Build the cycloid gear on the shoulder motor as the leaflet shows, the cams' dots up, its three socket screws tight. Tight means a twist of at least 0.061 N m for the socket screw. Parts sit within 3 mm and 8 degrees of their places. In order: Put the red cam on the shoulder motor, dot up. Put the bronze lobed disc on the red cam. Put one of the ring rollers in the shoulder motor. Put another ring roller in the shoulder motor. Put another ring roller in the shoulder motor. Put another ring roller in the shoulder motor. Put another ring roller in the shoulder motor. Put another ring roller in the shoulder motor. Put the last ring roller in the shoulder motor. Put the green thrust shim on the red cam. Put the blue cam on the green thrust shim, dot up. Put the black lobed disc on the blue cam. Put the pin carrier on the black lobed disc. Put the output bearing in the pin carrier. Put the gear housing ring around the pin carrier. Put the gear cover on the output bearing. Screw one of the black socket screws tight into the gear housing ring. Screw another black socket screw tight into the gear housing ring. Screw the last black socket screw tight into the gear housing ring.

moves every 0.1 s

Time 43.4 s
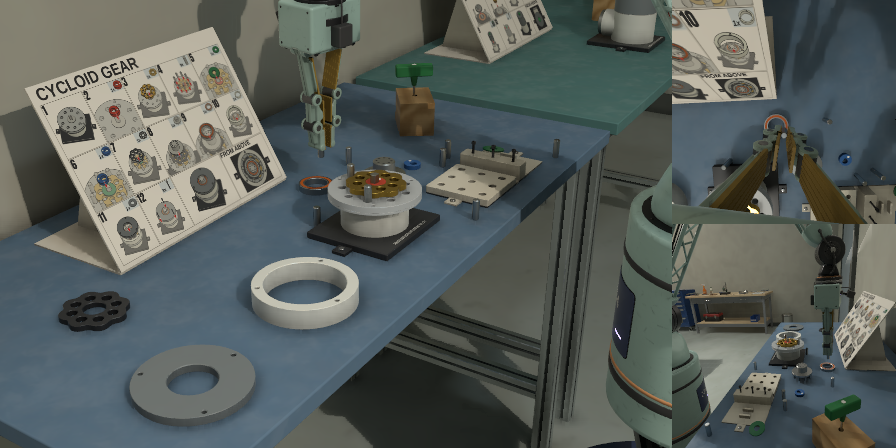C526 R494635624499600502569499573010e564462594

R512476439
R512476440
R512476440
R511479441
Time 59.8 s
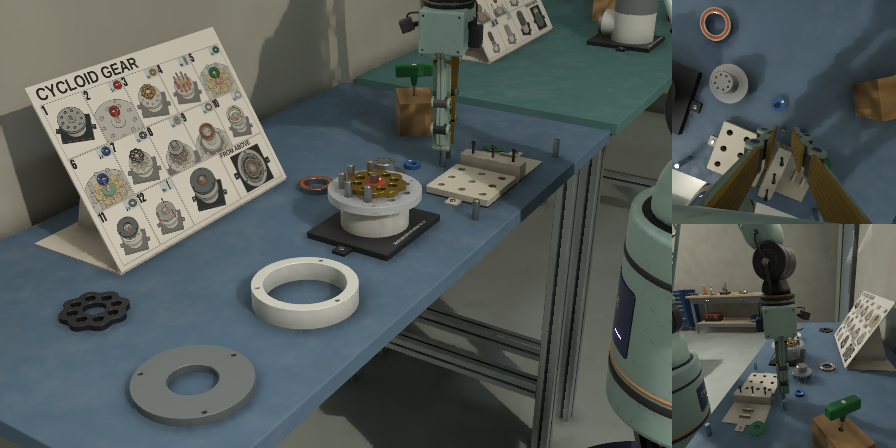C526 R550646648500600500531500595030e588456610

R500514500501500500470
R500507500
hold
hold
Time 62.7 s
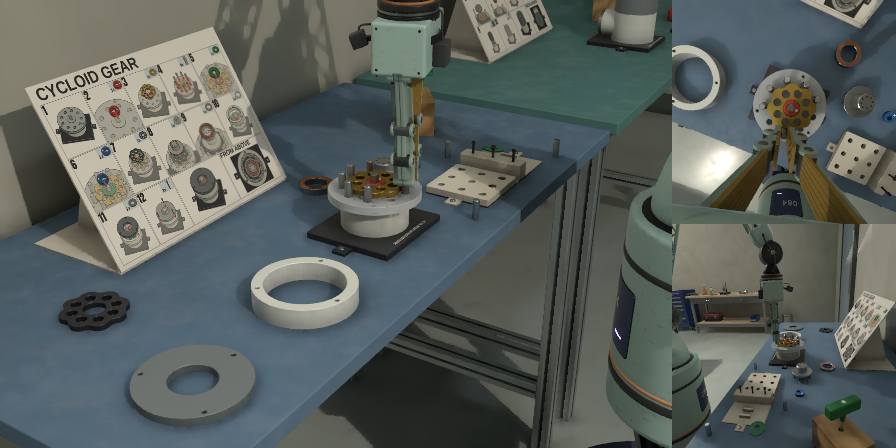C526 R527633576500600500531500595010e588448567

R500506500
hold
hold
R500501500500500500510
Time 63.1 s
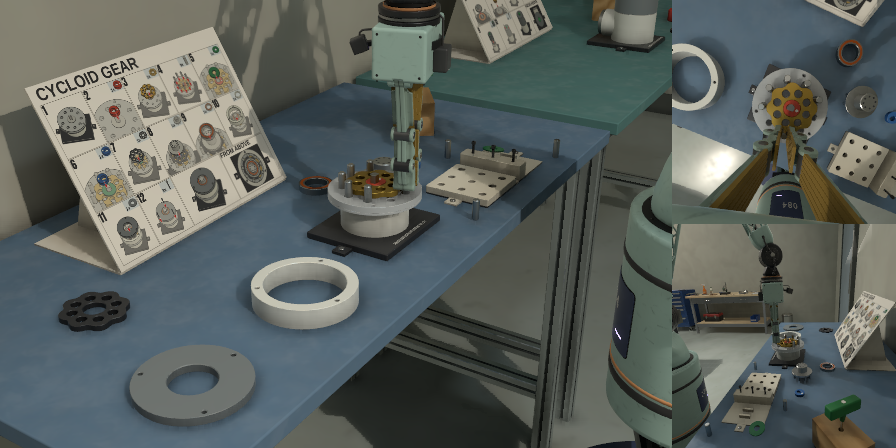C526 R527634576500600500531500595010e586448567

R500501500500500500508
hold
hold
R500497501
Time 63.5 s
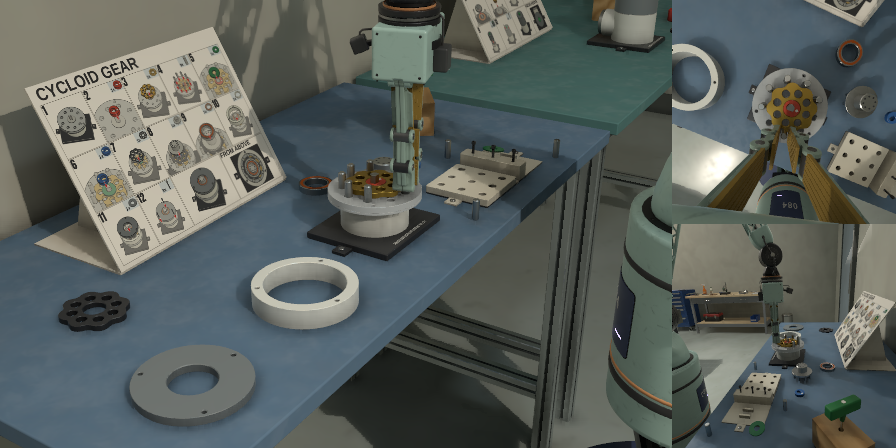C526 R527634576500600500531500595018e586448567

R501489502
R503482509500500500511
R507479524
R512485539
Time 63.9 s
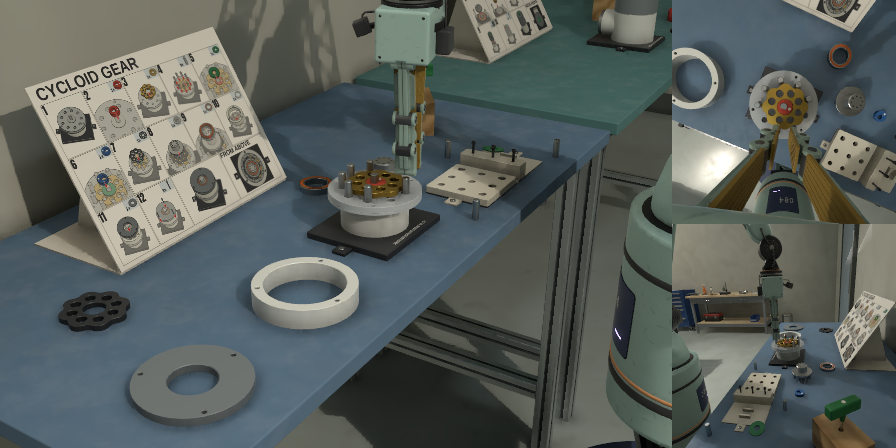C526 R529628581500600500531500595023e594445568

R515498549
R516509554
R517514555
R518513555
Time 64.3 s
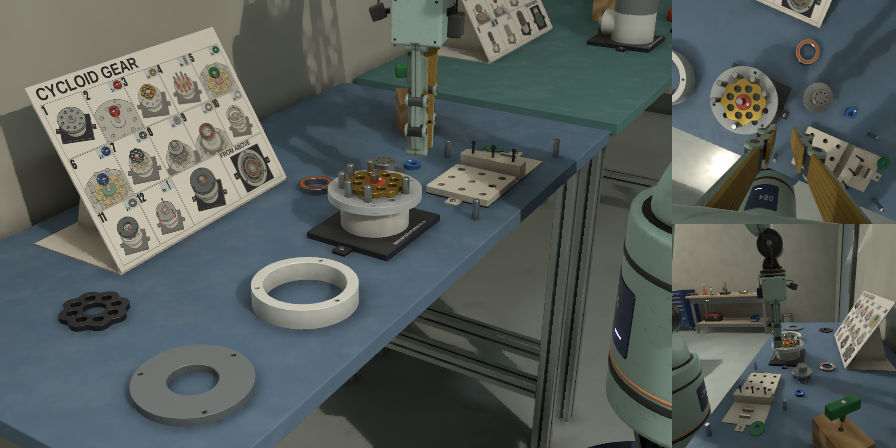C526 R536629604499600498531503595030e596446579

R518514556
R518514557
R518514558
R518513558
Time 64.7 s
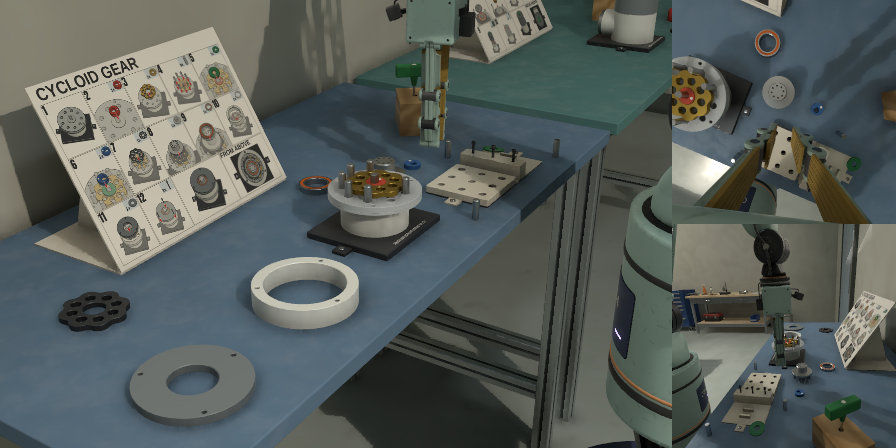C526 R543635628499600497531503595030e593450594

R519513556
R517513553
R515512546
R511509537
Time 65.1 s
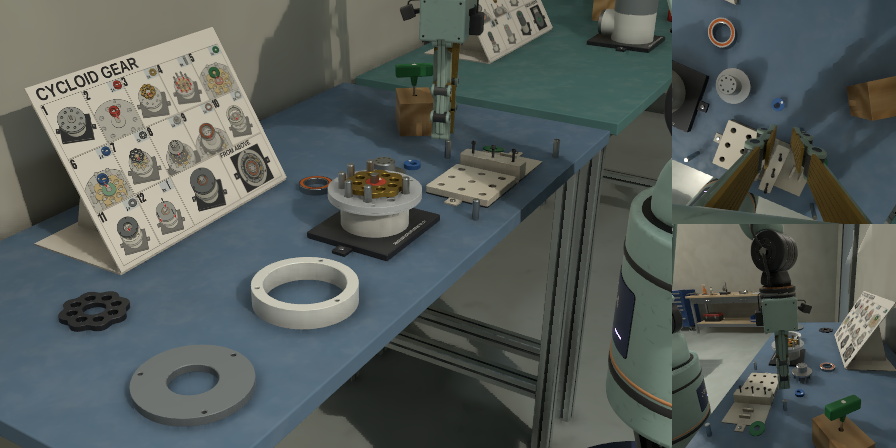C526 R550640651499600497531503595030e593454609

R508506526
R505504517
R503502508
hold
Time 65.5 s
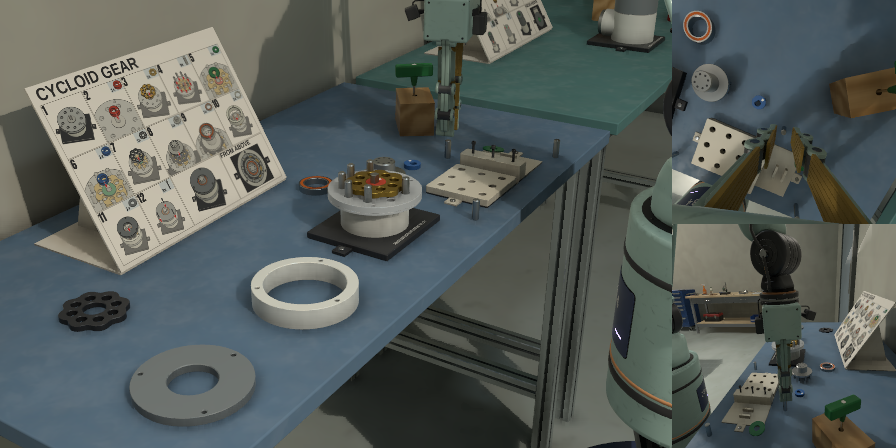C526 R553642659499600499531501595030e593456614

hold
R501509499
R502518499
R501520500
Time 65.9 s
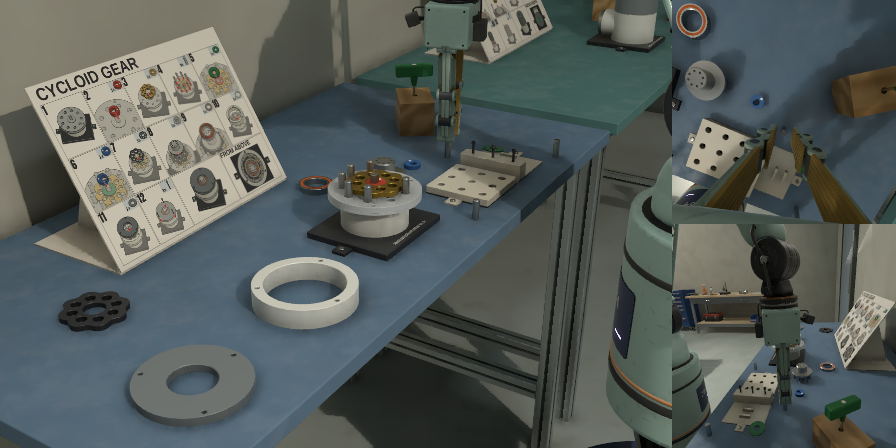C526 R553646659500600500531500595030e590458616

R501514499500500500470
R500508500
hold
hold
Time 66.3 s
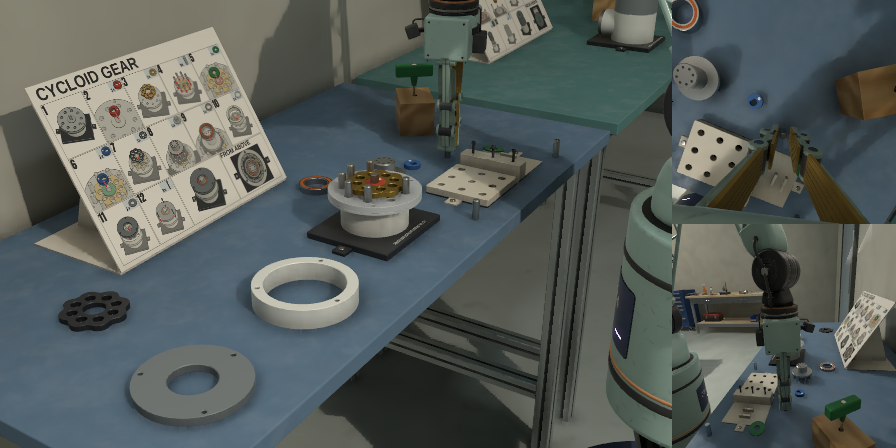C526 R553650659500600500531500595014e588460619

hold
hold
R499499499
R497495494
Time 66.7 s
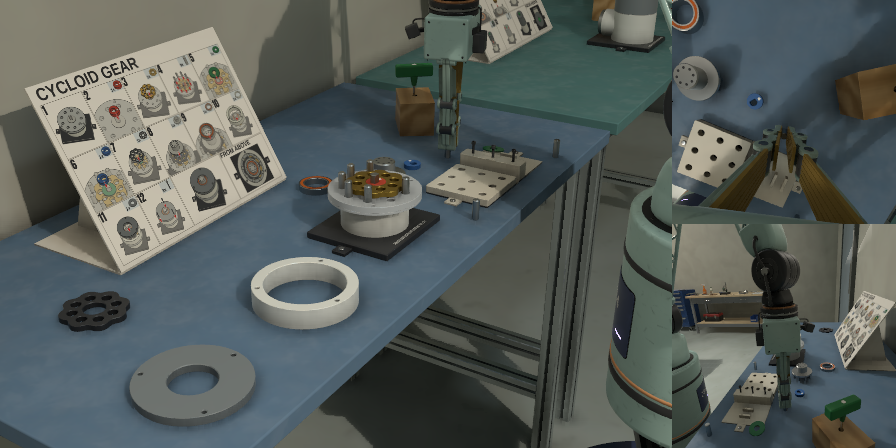C526 R553650659500600500531500595010e588460619

R494489486
R487485472
R481483459
R477482451
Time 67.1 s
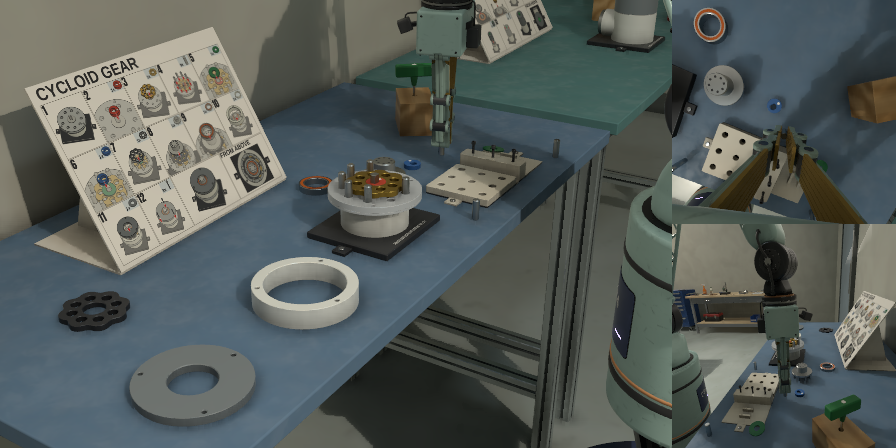C526 R548644647500600502531498595010e588455608

R476480448
R475480446
R475480446
R475481447
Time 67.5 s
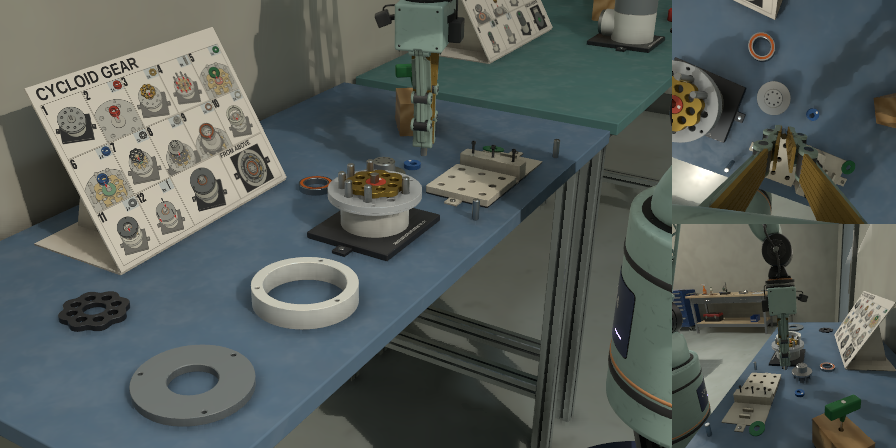C526 R537635624501600504531496595010e589450589

R475481447
R476481448
R477482451
R481485459
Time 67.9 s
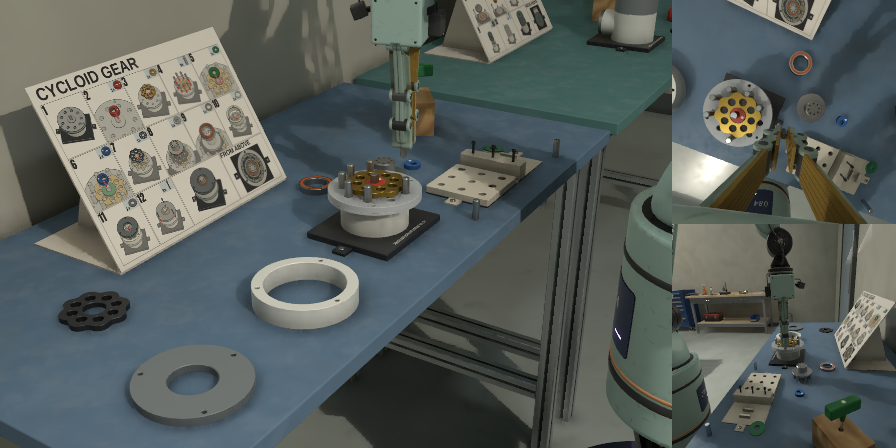C526 R527627602501600504531496595010e592447575

R485490468
R491499481
R496509492
R498513499
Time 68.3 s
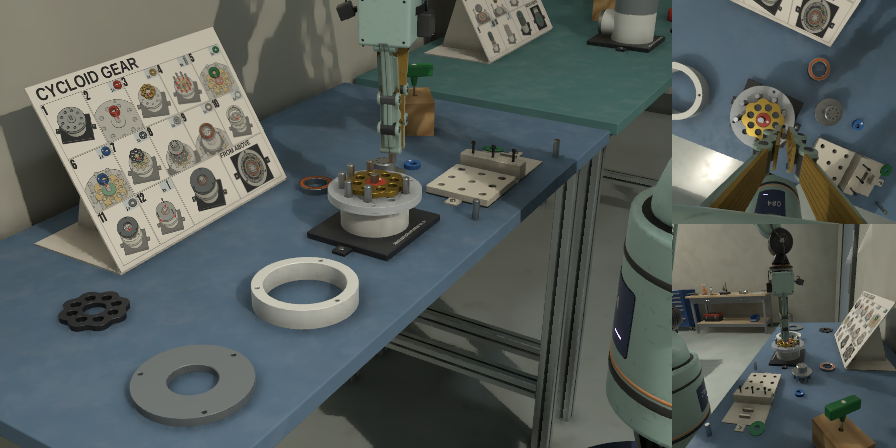C526 R523626592501600501531499595010e590447572

R499512500
R500513501
R500514500
R500512500
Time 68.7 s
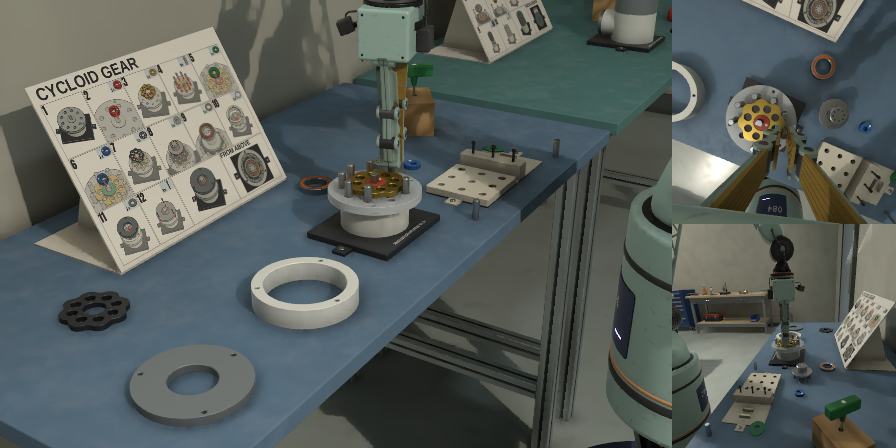C526 R523632592500600500531500595010e585449574

R500509500
R500505500
hold
hold
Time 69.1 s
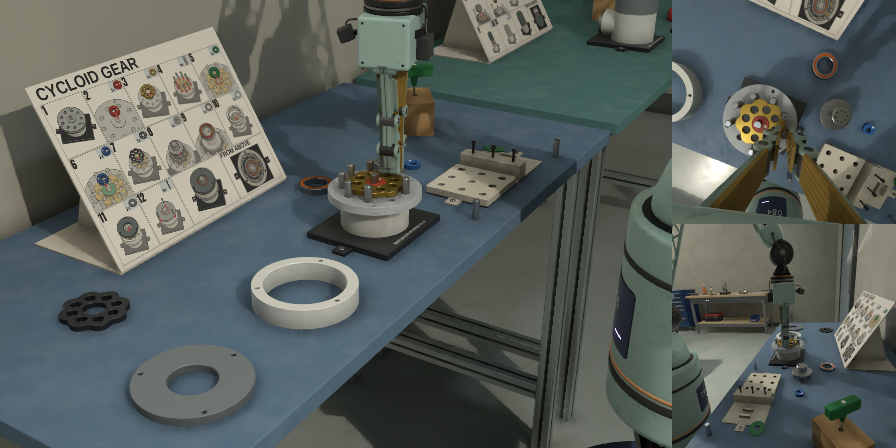C526 R523634592500600500531500595010e583450575

R500500500
hold
hold
hold
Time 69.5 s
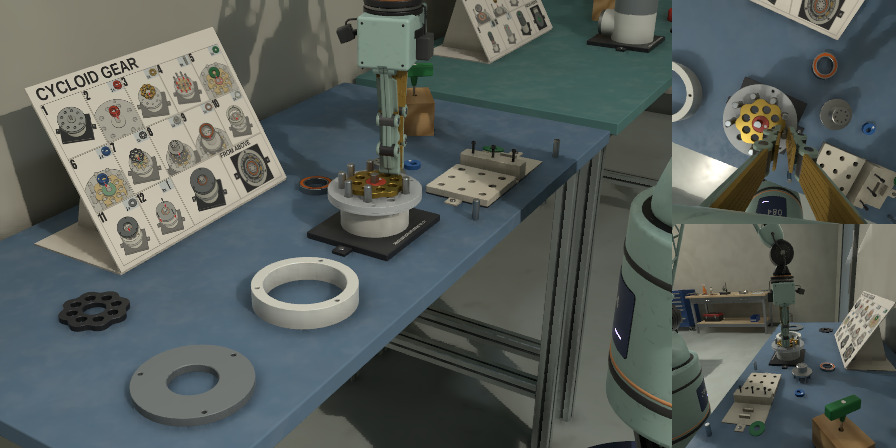C526 R523634592500600500531500595010e583450575

R500500500500500500510
R500500500500500500508
hold
hold
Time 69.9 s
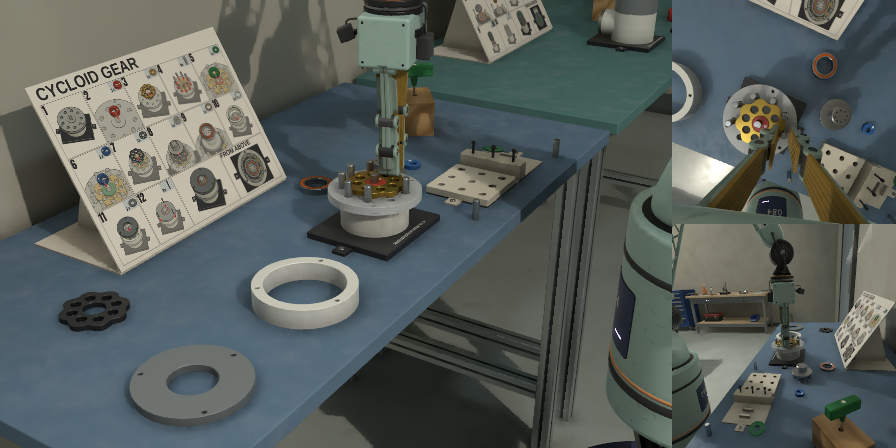C526 R523634592500600500531500595019e583450575

R500498500
R500491500
R500484500500500500511
R500477502
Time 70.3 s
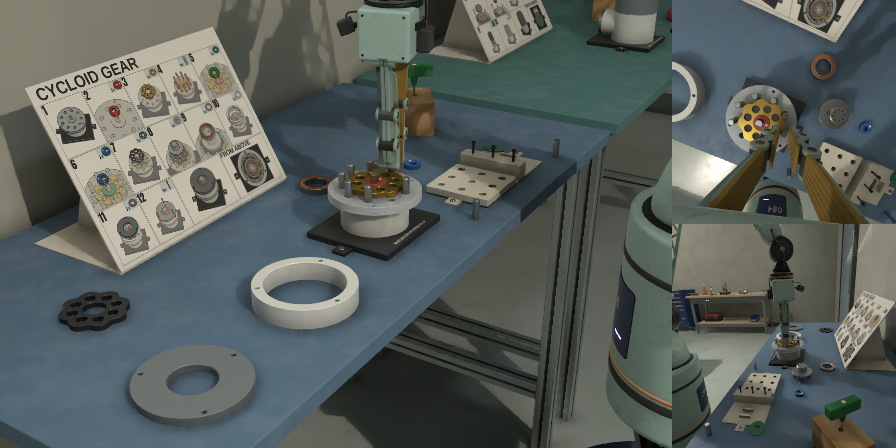C526 R523630592500600500531500595019e587448574

R500476503
R500481503
R499489502
hold
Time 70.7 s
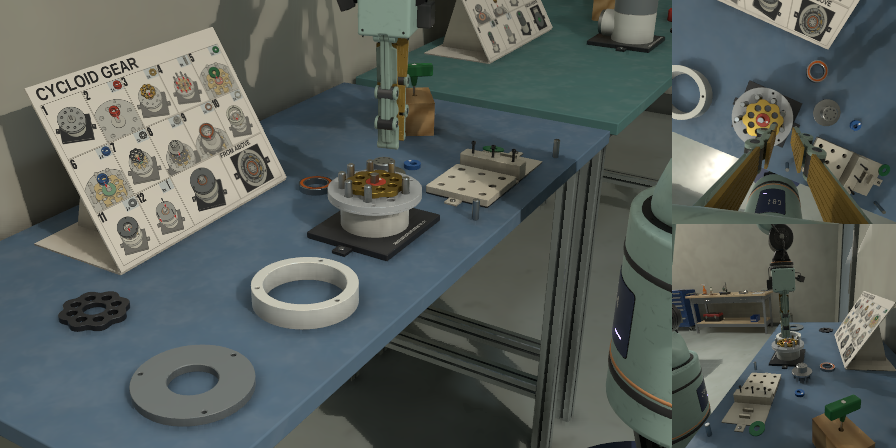C526 R523622593500600500531500595030e594446572

R499499500
hold
R500500500
R500500501
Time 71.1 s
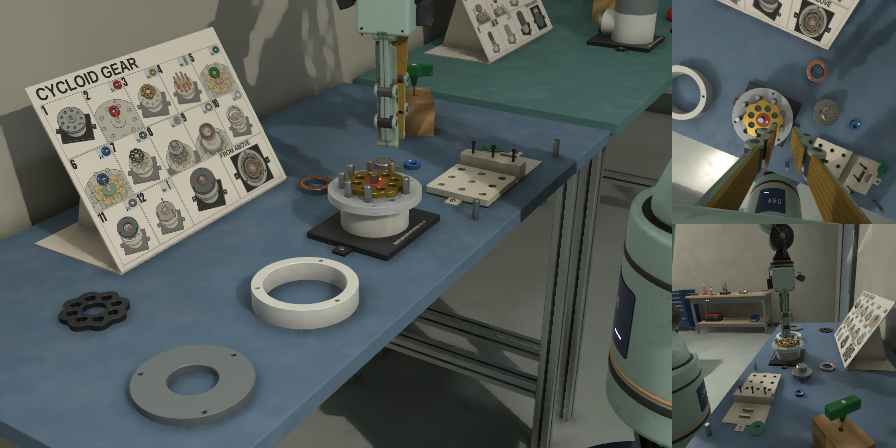C526 R522622593500600500531500595030e594446572

hold
R501500501 B501501501
R501501502
R502501503500501500500 B501502502
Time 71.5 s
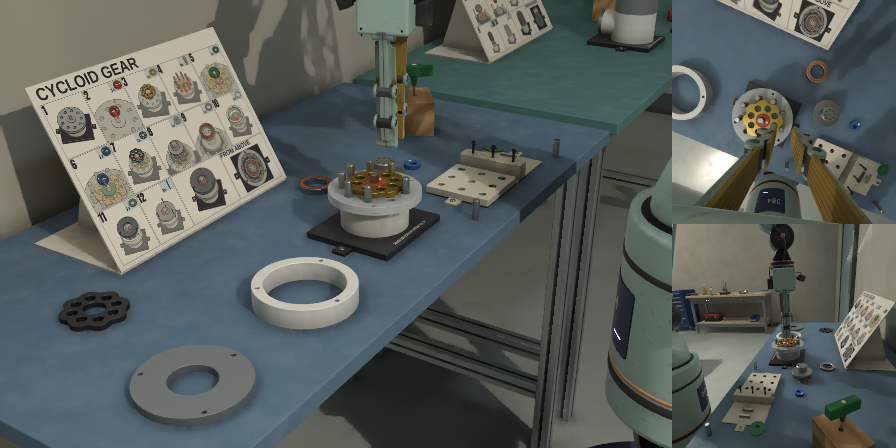C526 R522622594500600500531500595030e594446572

R502500504
R502499504 B501502502
R503500505 B501503503
R503500506500501500500 B502504504
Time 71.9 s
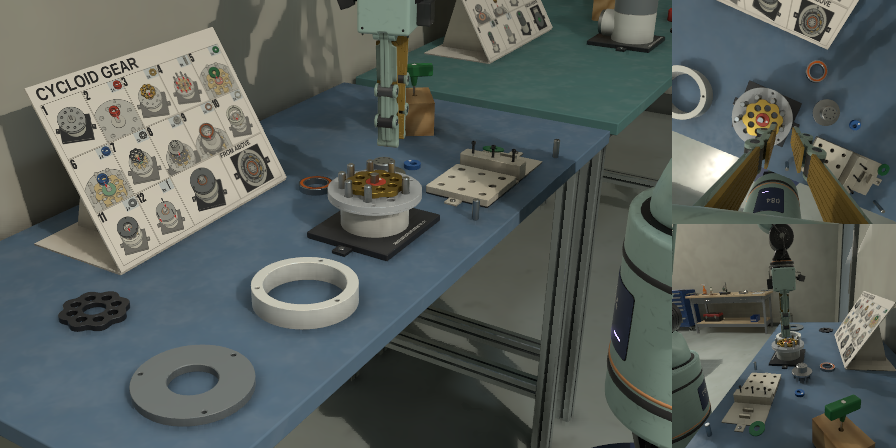C526 R523622594500600500531500595030e594446572

R503500507 B502504504
R503500507 B502504504
R505500507501501500500 B502504504
R504501509 B502505505
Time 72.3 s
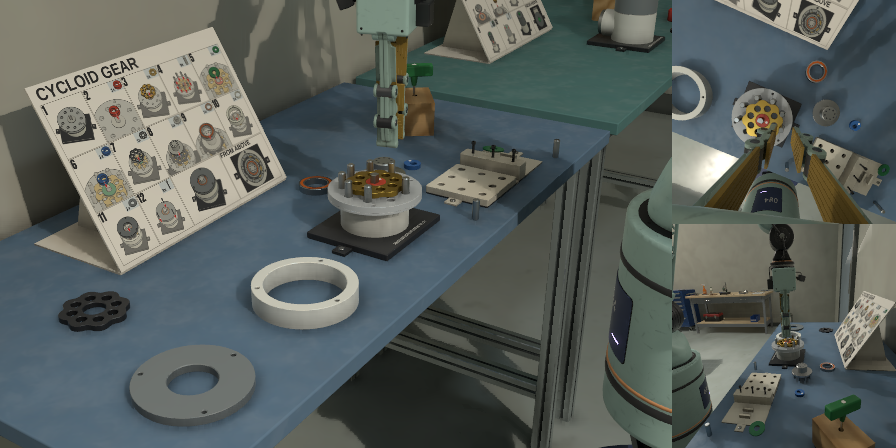C526 R523622594500600500531500595030e593446570

R505499509500501500500 B502505505
R505500511 B503506506
R506500511500501499500 B503506506
R506500511501502499500 B503507507
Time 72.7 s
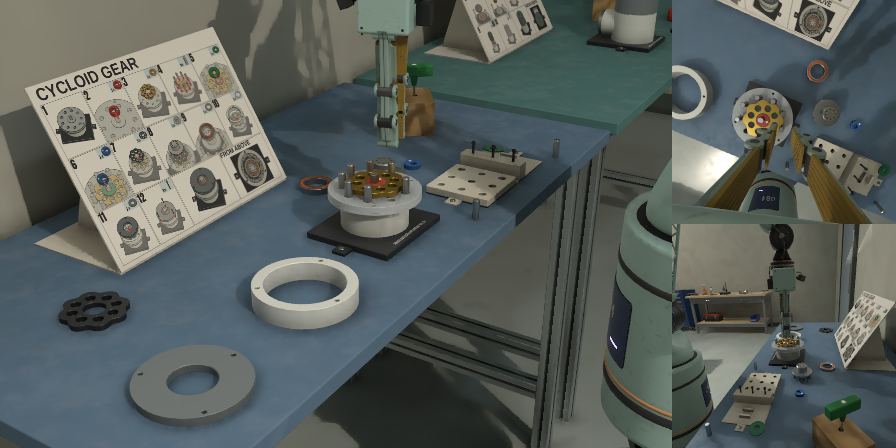C526 R522622594500600499531501595030e592446569

R507500512501502500500 B504507507
R507500512 B504507507
R507500514501501500500 B503508507
R508499514501502500500 B504508508
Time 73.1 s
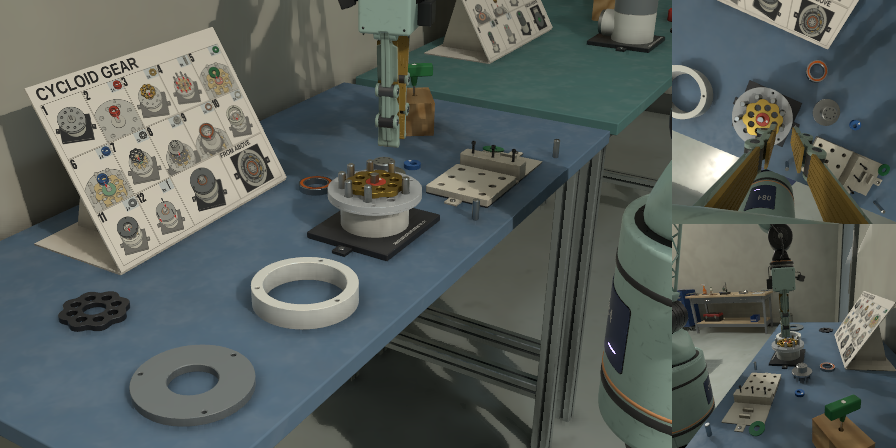C526 R523622594499600500531500595030e592445567

R507500515 B505508509
R508501516500502499500 B504508509
R509500515501502499500 B505509509
R509500517501502500500 B505509509
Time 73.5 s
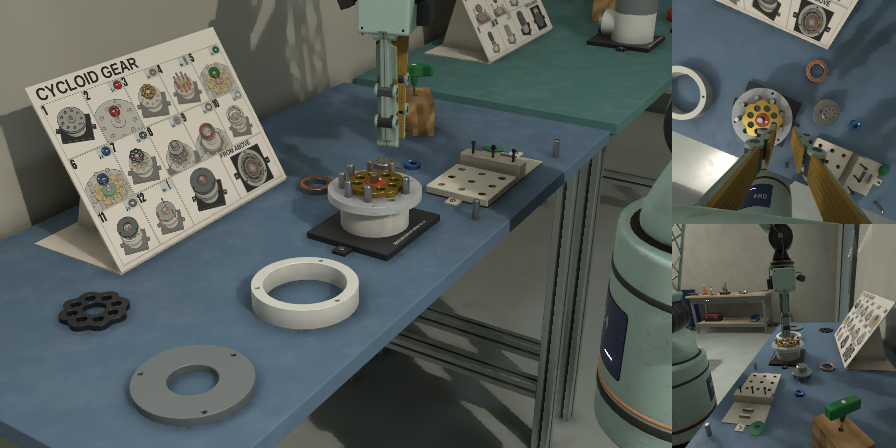C526 R522622594500600499531501595030e590445565

R509500516501502500500 B505510510
R511499518501502499500 B506510510
R509500518501502499500 B506510510
R511500519501502499500 B506511511
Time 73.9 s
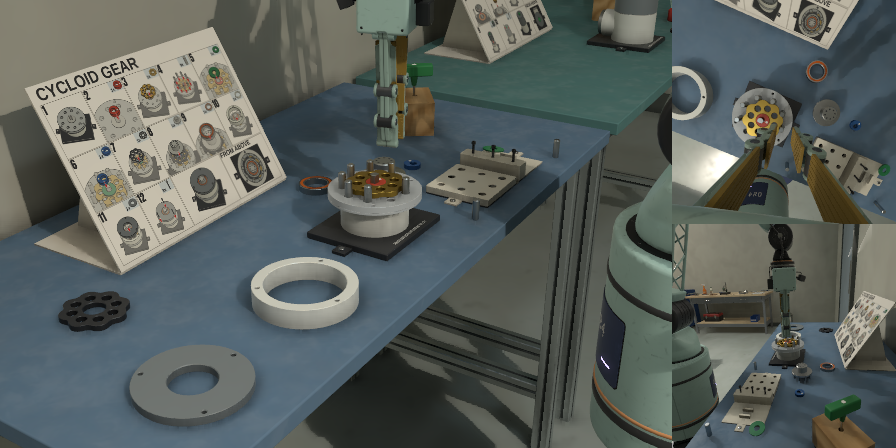C526 R523622594500600499531501595030e589445562

R512500519501502500500 B506511511
R511500519501502500500 B507511511
R512500519501502499500 B507511511
R512501520501503499500 B507511512
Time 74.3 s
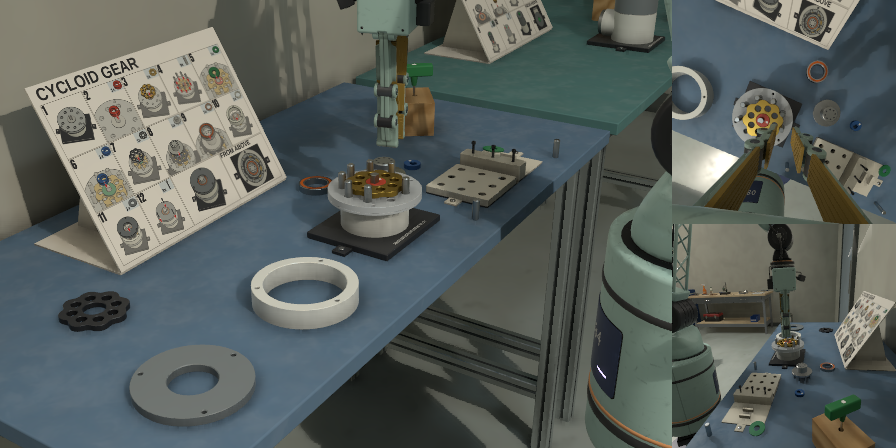C526 R522622594500600499531501595030e587445559

R513500520501503499500 B508511512
R513500521501502499500 B508512512
R514500521501502499500 B508513513
R514500522502503500500 B508512513
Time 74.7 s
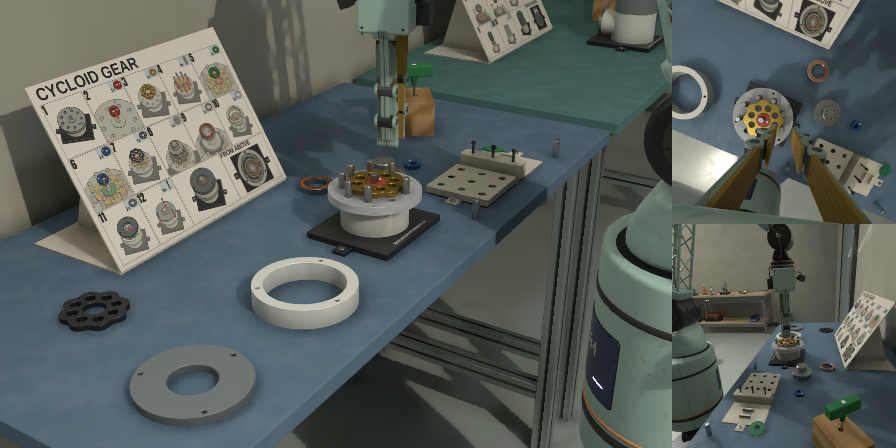C526 R522622594500600499531501595030e585445556

R514500522502503500500 B509512513
R515500522501503499500 B509512513
R515500522501503499500 B509513513
R516500523501502499500 B509513513
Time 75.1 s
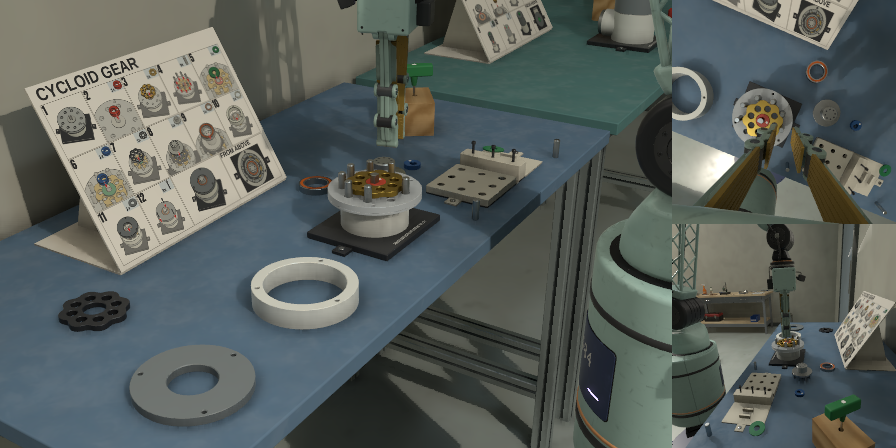C526 R522622594499600499531501595030e583445552

R516500522501502499500 B510513514
R516500523501503499500 B510513514
R516500523502503499500 B510513514
R517500524502503499500 B511513514
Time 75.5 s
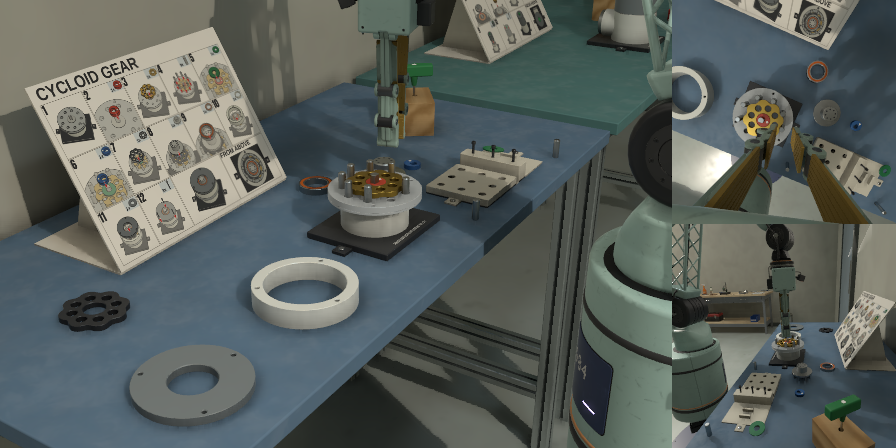C526 R522622594499600499531501595030e580445548

R517500524501503499500 B511513514
R518500523501503499500 B511513514
R518500523501503499500 B511513515
R517500524502503499500 B511513515
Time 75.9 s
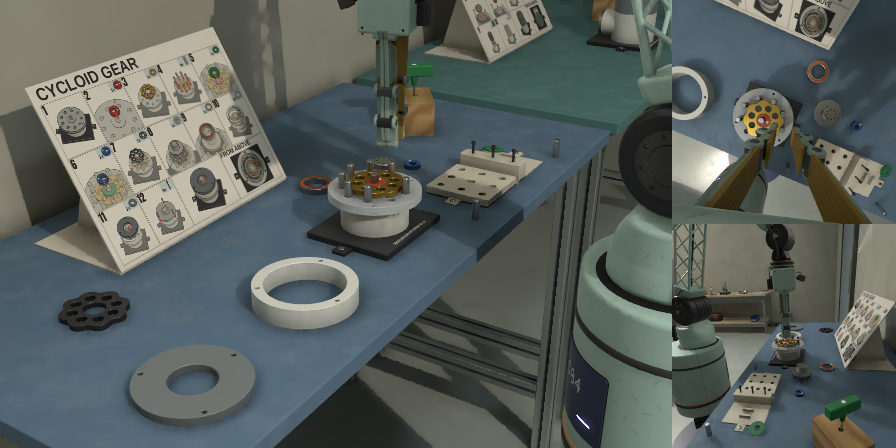C526 R522622594499600499531501595030e577445544

R518500524502503499500 B512513515
R518500523501503499500 B512512515
R519500523501503499500 B512513515
R520500523501503499500 B512513514
